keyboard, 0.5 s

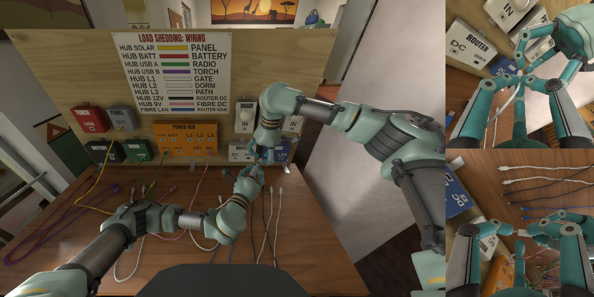R 155 374 443, 1 100 6, -79 5 -61, 26, tips 0 -21 132, 18 11 133, -19 10 132. L 128 386 411, 48 -10 87, 11 -98 -17, 2, tips 0 10 145, 8 -4 144, -7 -4 145. Base. Head 0 36. Camera 609, 0 59 81, 100 0 0

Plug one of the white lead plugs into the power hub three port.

R> d1 r23 s21 k3 q18 L> x2
